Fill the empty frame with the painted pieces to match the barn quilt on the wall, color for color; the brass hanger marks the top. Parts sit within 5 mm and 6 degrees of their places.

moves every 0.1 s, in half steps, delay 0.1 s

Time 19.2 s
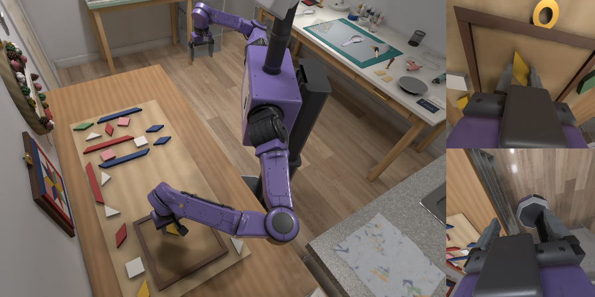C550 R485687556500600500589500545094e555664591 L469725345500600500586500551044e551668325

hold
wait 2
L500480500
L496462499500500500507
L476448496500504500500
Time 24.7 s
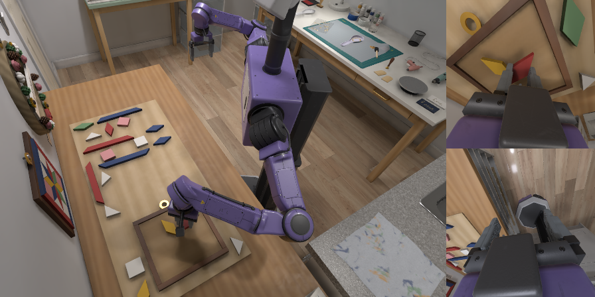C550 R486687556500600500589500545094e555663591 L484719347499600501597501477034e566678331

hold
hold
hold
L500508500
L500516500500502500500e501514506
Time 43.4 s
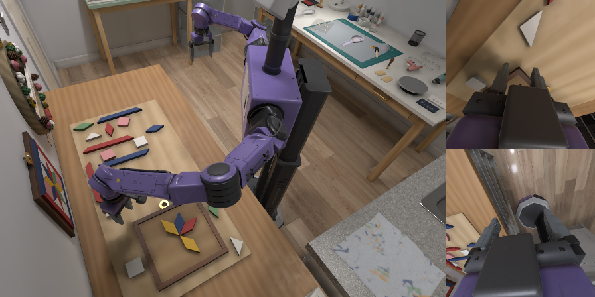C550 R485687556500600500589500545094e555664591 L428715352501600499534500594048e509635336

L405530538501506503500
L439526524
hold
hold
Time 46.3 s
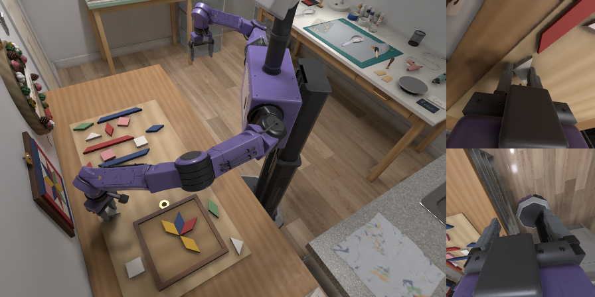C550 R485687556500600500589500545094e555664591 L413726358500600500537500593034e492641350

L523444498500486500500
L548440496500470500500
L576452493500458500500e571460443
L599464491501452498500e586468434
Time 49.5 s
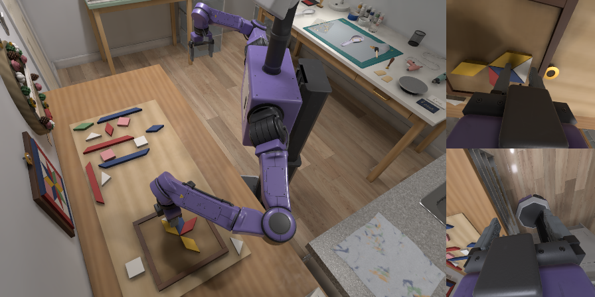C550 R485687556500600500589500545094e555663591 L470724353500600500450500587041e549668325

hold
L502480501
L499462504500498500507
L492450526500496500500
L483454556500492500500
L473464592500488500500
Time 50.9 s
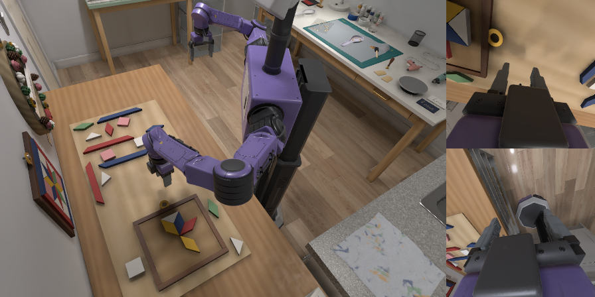C550 R485687556500600500589500545094e555663591 L458714391500600498438501578048e513627337

L457500649502488501500e398472612
L457502649502486501500
L457502649502486501500
L457502649503486502500e426496624
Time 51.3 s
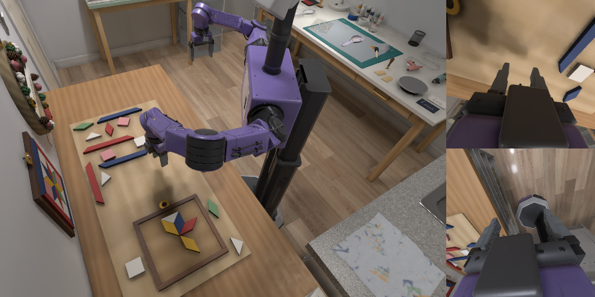C550 R485687556500600500589500545094e555664591 L452714413500600498432501574048e496621354

L457502649503486502500e435504625
L458504647503486502500e442516625
L457506646502486501500e451522630
L457510646502486501500e457530635
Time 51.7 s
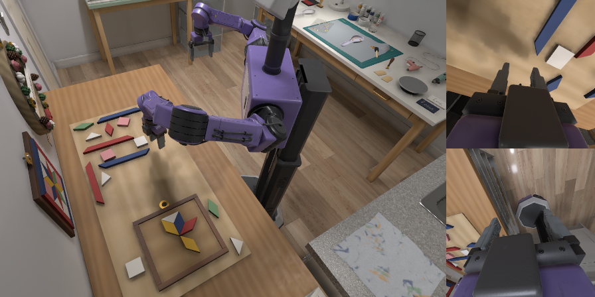C550 R485687556500600500589500545094e555663591 L445715436500600499427501568048e485621374

L458514645502486501500e467538631
L463522626502488501500e475544615
L472528601503488502500
L482524564
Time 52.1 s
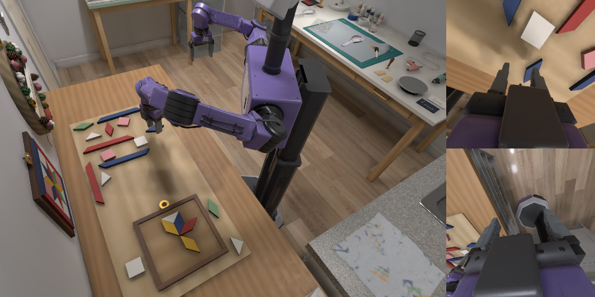C550 R485687556500600500589500545094e555664591 L439717458501600499422501563048e479626394

L490514534
hold
hold
hold
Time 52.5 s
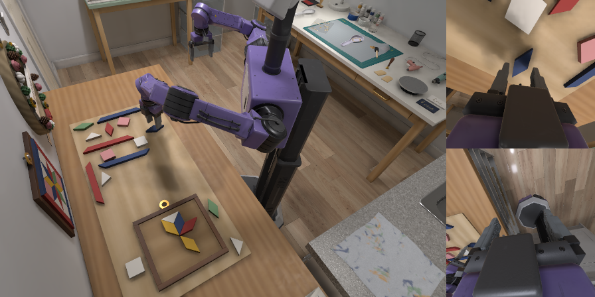C550 R485687556500600500589500545094e555664591 L437720466500600500420500560048e478630402

L498500499500500500500
hold
hold
L500516500
L500530500
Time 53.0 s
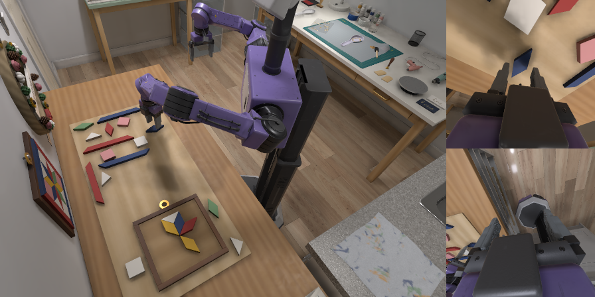C550 R485687556500600500589500545094e555664591 L436720466500600500420500560048e478630402

L500538500500502500500
L500534500
hold
L500512500
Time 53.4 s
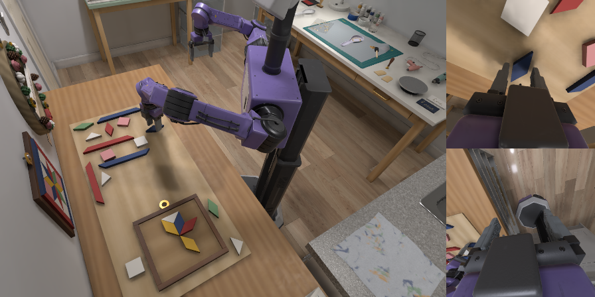C550 R485687556500600500589500545094e555664591 L436725466500600500420500561048e477632403

hold
L500502500500500500460
L500500500500500500460
L500500500500500500460
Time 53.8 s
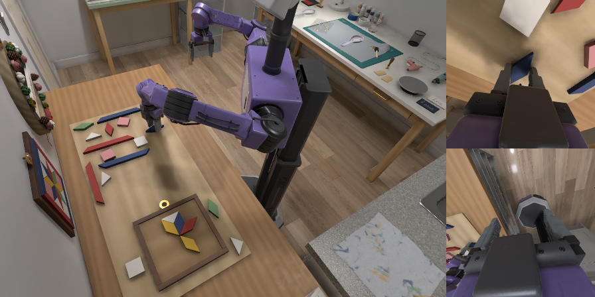C550 R485687556500600500589500545094e555664591 L436726466500600500420500561034e477633403

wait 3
L500480500
L503460495e504480486
L507444471500504500500e509464461
L515442441500506500500e512456434
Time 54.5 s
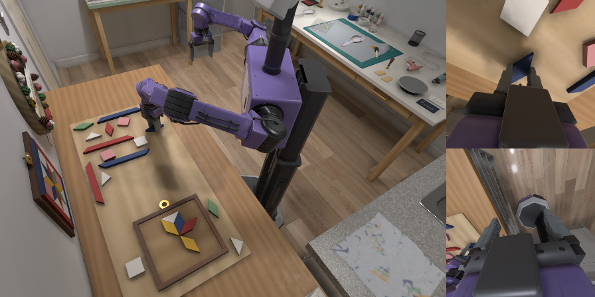C550 R485687556500600500589500545094e555664591 L436724466500600500421500561034e477632403

L523452403500510500500e518452404
L529464376500512500500e526454383
L534478357499512497500e534462372
L537488349499512497500e541472369
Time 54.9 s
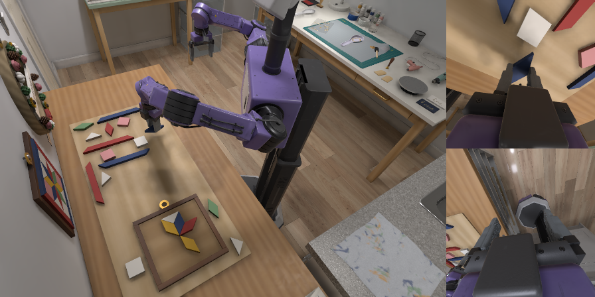C550 R485687556500600500589500545094e555664591 L439716454499600500423499564034e480625390

L538494348499512497500e548482369
L538498348498512499500e557492370
L538498348498512499500e564500372
L539500349498512499500e572510375
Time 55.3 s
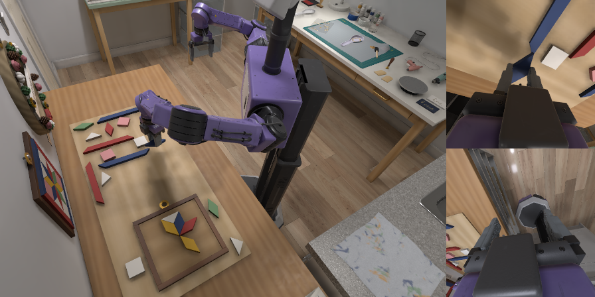C550 R485687556500600500589500545094e555664591 L444714431499600501428499569034e487621369

L538500348498512499500e582516379
L538502348498512499500e589526382
L538502348498512499500e600532388
L538502348498512499500e605546394
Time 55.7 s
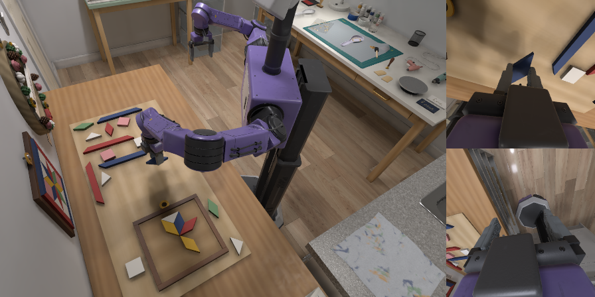C550 R485687556500600500589500545094e555664591 L450714408499600500432499573034e499623350

L538502348498514499500e611560403
L538504348499514497500
L538504348499512497500
L538506348498512499500
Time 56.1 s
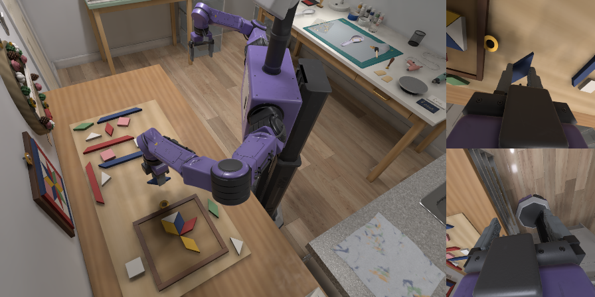C550 R485687556500600500589500545094e555664591 L455714384499600501437499578034e517631333

L538508350498512499500
L538510350497514498500
L537514352497514498500e603652489
L536520354497512498500
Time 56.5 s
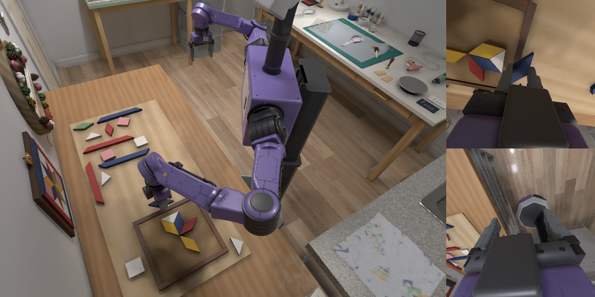C550 R485687556500600500589500545094e555664591 L461714361499600501443498582034e536650324

L535528370497510498500
L530532393498510496500
L522526430
hold
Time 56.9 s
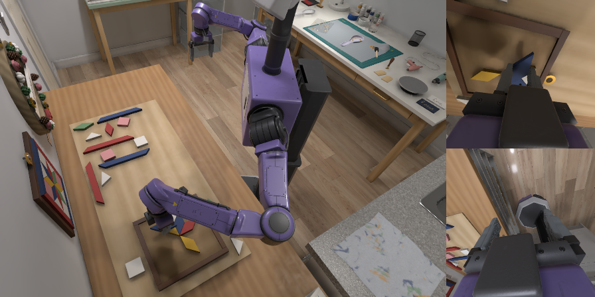C550 R485687556500600500589500545094e555664591 L466718341499600501448499585034e548668325

L504508486
hold
hold
hold
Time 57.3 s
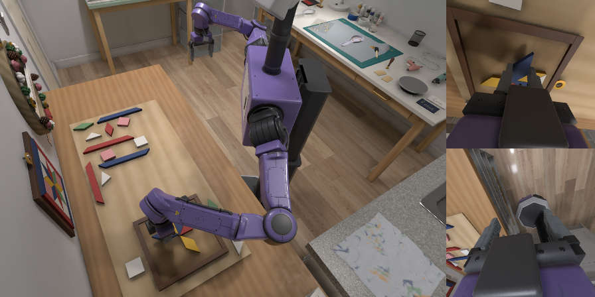C550 R485687556500600500589500545094e555664591 L467720336500600500450500586034e550670325

L501508498
L501514498
L502520501
L502518501
L501514503
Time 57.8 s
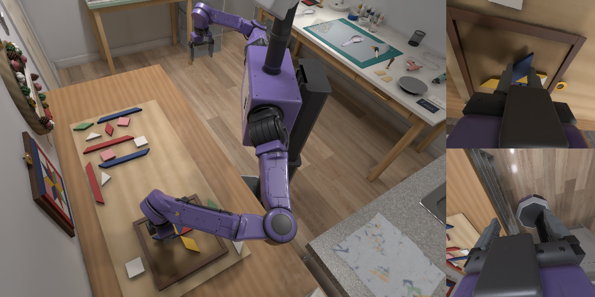C550 R485687556500600500589500545094e555664591 L467721336501600500450500586034e550670326

L501510503
hold
L502504501499502502510
L500502500499502502507
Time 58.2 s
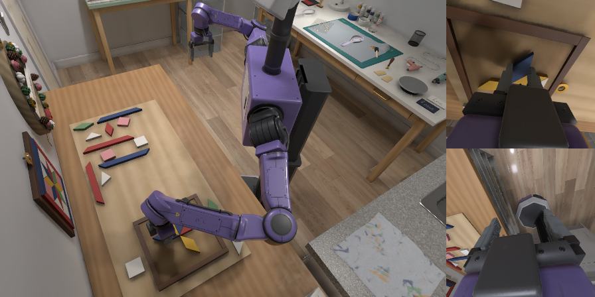C550 R485687556500600500589500545094e555664591 L467723336500600500450500586034e550671326

L500500500
L500500500500500500500
Le501508503
hold
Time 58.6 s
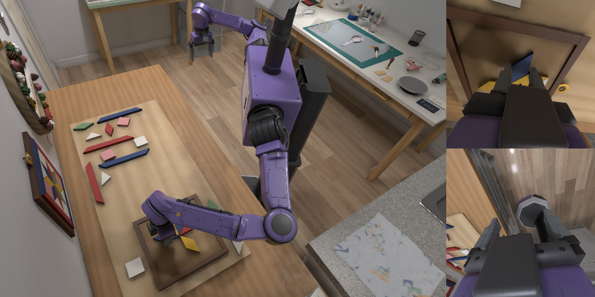C550 R485687556500600500589500545094e555664591 L467724336500600499450500587041e551671326

hold
hold
hold
L500480500
L498462496500500500522
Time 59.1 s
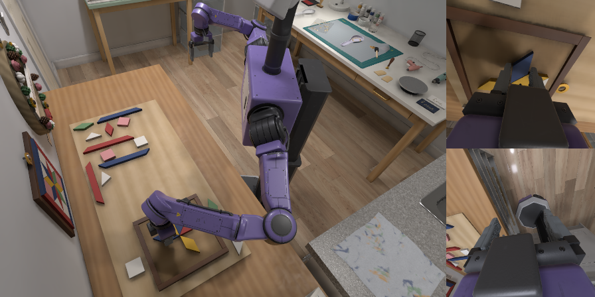C550 R485687556500600500589500545094e555663591 L467724336500600500450500587041e551672326

L483450482
L466454461500502500500
L443468437
L428484417501504498500
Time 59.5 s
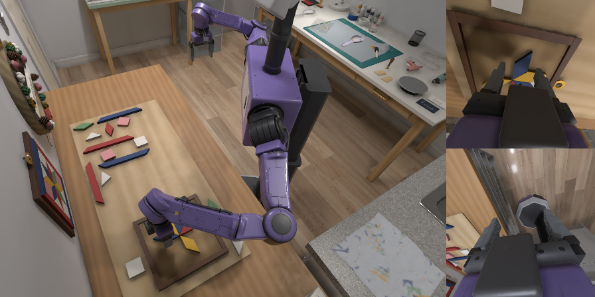C550 R485687556500600500589500545094e555663591 L466718334500600500450500587063e549669325

L418498403e415368495
L415508399e402360510
L423516409498502503500e402386522
L435522428
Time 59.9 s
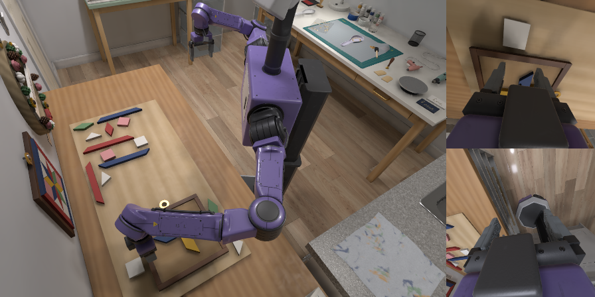C550 R485687556500600500589500545094e555664591 L454716321502600501452500587063e537650324

L456520454
L476514475
hold
hold
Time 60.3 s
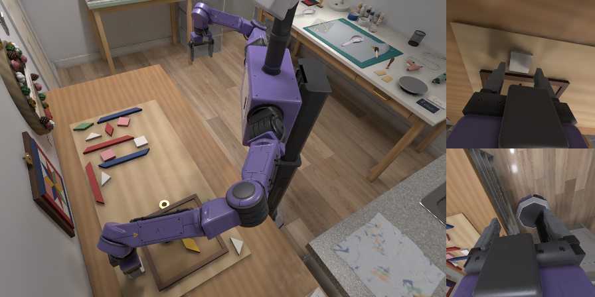C550 R485687556500600500589500545094e555664591 L446719312501600500452500588063e525641328

hold
hold
L500516500
L502530501
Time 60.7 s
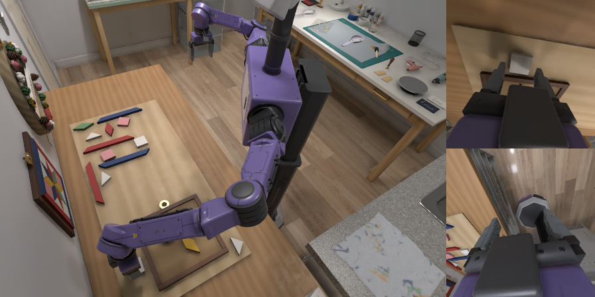C550 R485687556500600500589500545094e555664591 L446720312500600500452500588063e525641328

L502538501
L502534501
L500524500
hold
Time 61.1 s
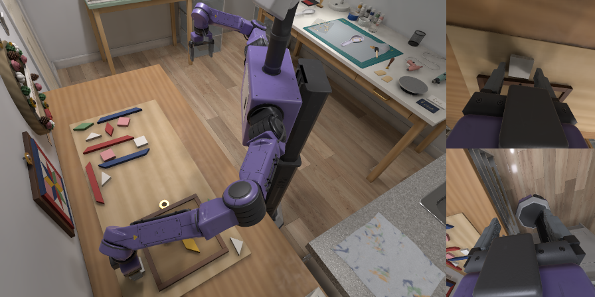C550 R485687556500600500589500545094e555664591 L446724312500600500452500588063e523641328

hold
L500500500500500500460
L500500500500500500460
L500500500500500500460
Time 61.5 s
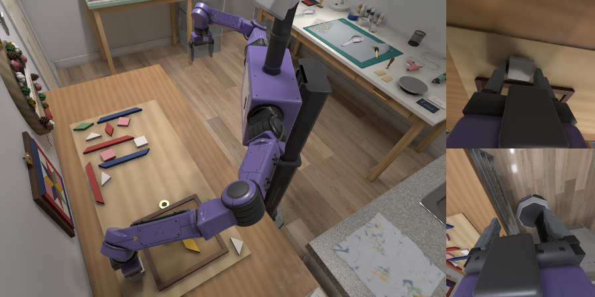C550 R485687556500600500589500545094e555664591 L446726312500600500452500588049e523642328

L500500500500500500490
L500498500500500500490
L500498500500500500490
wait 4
L500482500
L505462503
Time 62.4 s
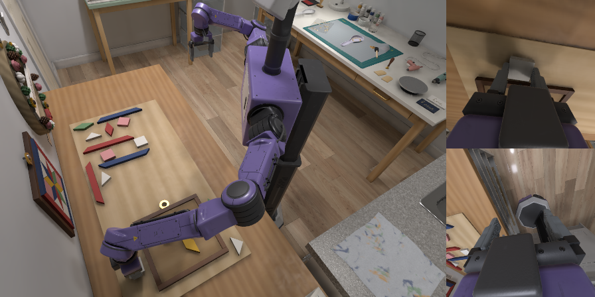C550 R485687556500600500589500545094e555664591 L446726312500600500452500588049e523641328

L519446522
L541442546
L563454579501498498500
L579466602e605630478
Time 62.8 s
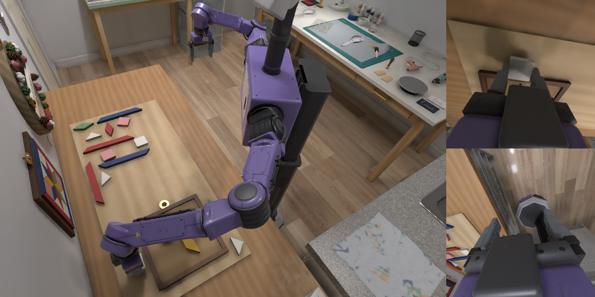C550 R485687556501600500589500545094e555664591 L448719314500600500452500588049e528642326

L588482617e600650494
L592488618500498500500e588632508
L596496616e583604516
L600500618498496499500e576576519
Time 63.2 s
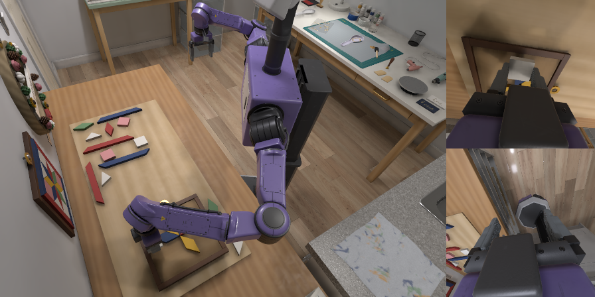C550 R485687556501600500589500545094e555663591 L460715331500600501452499588049e544663324

L601506619e571556520
L598512617e565542518
L586522602501498498500e557532518
L568528583e545524515
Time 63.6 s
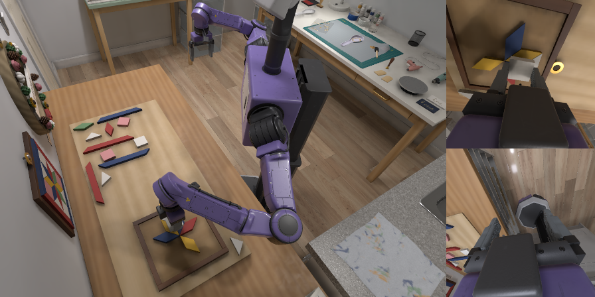C550 R485687556501600500589500545094e555663591 L475716349499600499450500587049e556674327

L544524553e528516511
hold
hold
hold
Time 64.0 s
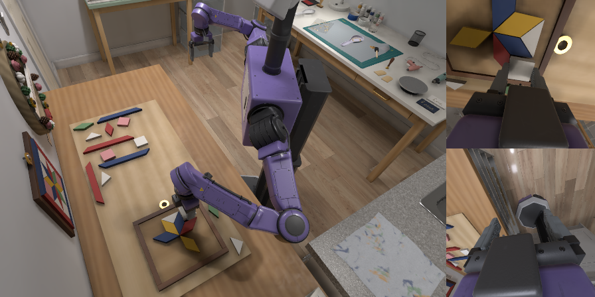C550 R485687556500600500589500545094e555664591 L484719359499600500450500586049e562677329

hold
hold
L502508501
L502516501
L501520498
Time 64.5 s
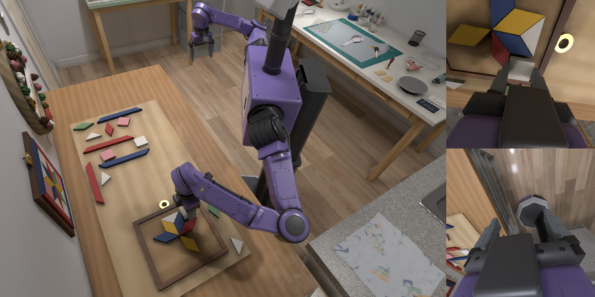C550 R485687556500600500589500545094e555664591 L484720360500600500450500586049e562677329

L499520494
L499514494
L499512494
L499506497
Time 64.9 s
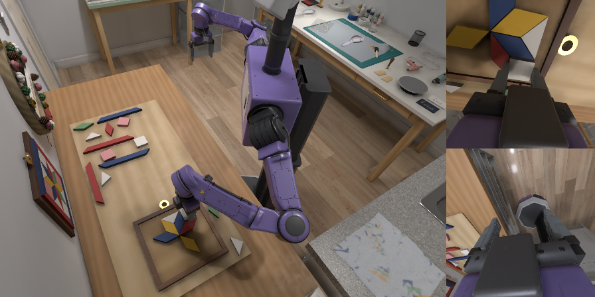C550 R485687556500600500589500545094e555664591 L484723359500600500450500586049e562678330

L498502499500500500510
L500500500500500500507
hold
hold
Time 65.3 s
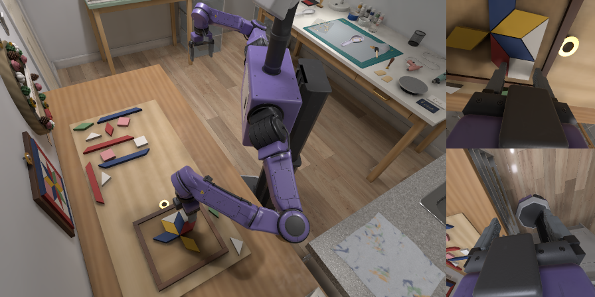C550 R485687556500600500589500545094e555664591 L484723359500600500450500586055e562679330

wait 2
L500480500
L498462506
L492444538e463462480
L483438573e430438471
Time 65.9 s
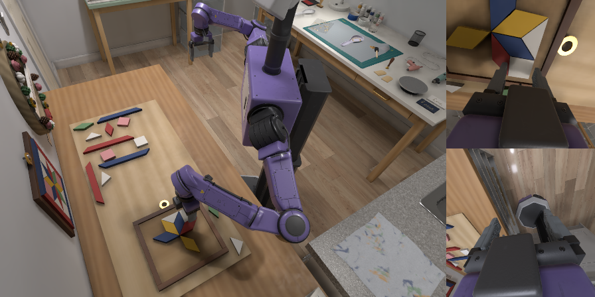C550 R485687556500600500589500545094e555664591 L484721359500600500450500586056e562678329

L479438598
L478444600
L485460574
L493478543
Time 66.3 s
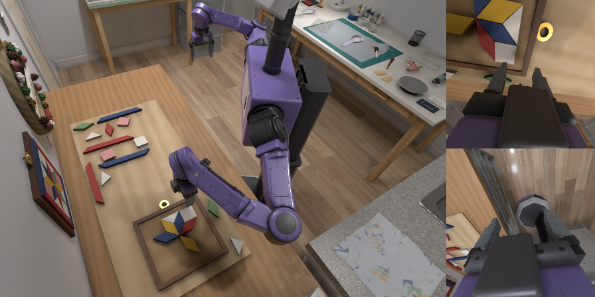C550 R485687556500600500589500545094e555664591 L481712371500600500450500587056e551667325

hold
hold
hold
hold
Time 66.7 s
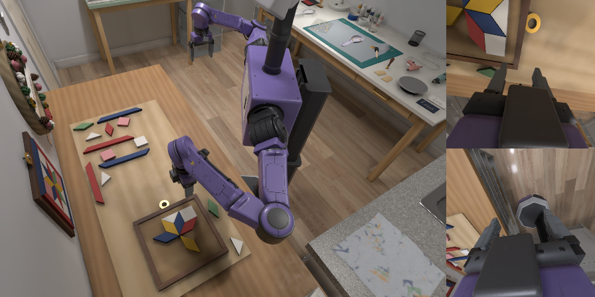C550 R485687556500600500589500545094e555664591 L481709376500600500450500586056e546661324

hold
B500500504
B500500511
B500500521
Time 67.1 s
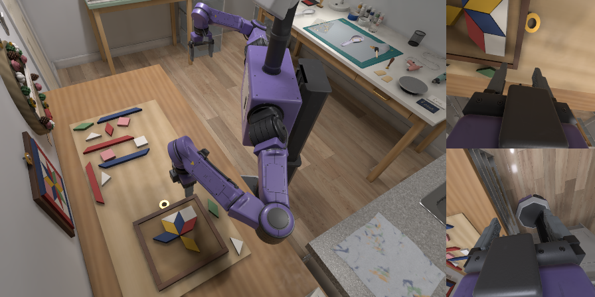C550 R485687556500600500589500545094e555664591 L481709376500600500450500586056e546661324

L499500497 B500500531
R498500499 B500500539
B500500547
R498500499 L501500498500498500500 B500500554
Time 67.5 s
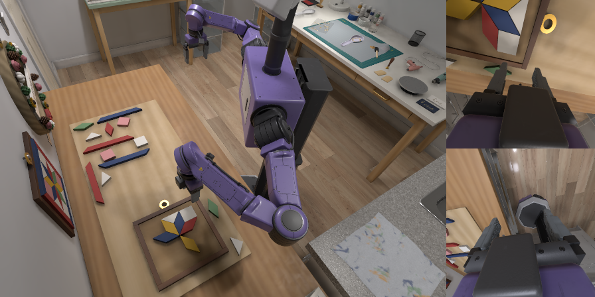C550 R478687550500600500585500552094e544664589 L487709370500600500443500582056e556661323

B500500562
R500498497 B500500568
B500500573
L501500499 B500500578
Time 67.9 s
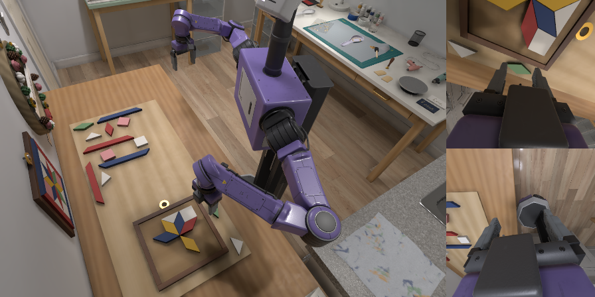C550 R463687534500600500575500566094e522663584 L503709358500600500430500571056e579661323

R499500498 B500500582
B500500585
B500500587
B500500589
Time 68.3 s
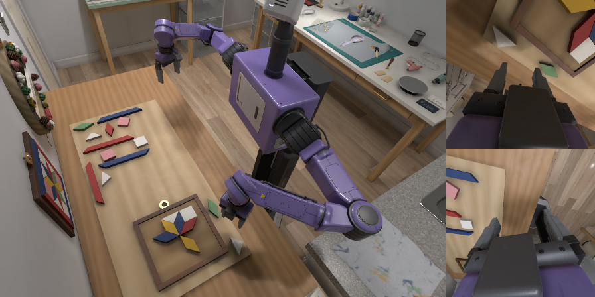C550 R449687508501600500559500581094e495663571 L527709346500600500415500553056e609662329

B500500590
B500500589
B501500587
B501500585
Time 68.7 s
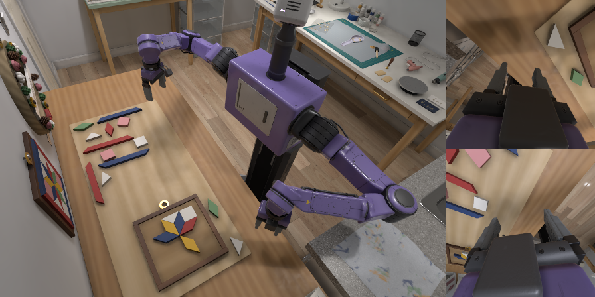C550 R440687478500600500537500593094e469663550 L556709340500600500405500531056e639662344

B500500582
B500500578
B500500572
B500500566
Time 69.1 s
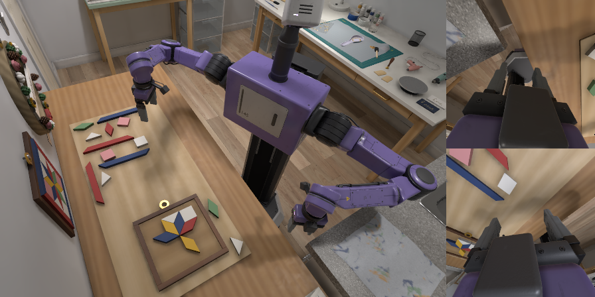C550 R438687448500600500514499599094e450663525 L583709341500600500400500508056e663662364

R500500502 B500500559
B500500552
B500500545
B500500537
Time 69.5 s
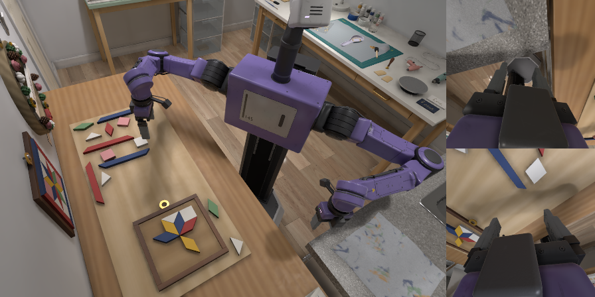C550 R442687426500600500497500600094e440663504 L603709345500600500400500491056e678662382

R500500502 L498500502 B500500528
B500500519
B500500510
R497500503 L498498500
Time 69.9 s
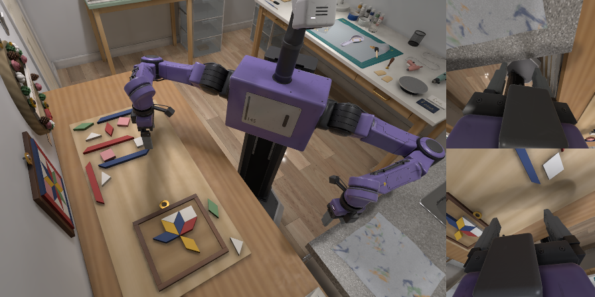C550 R445687416500600500489500599094e437663493 L612709349500600500402500482056e684661392

R500500502
R500500502
hold
hold
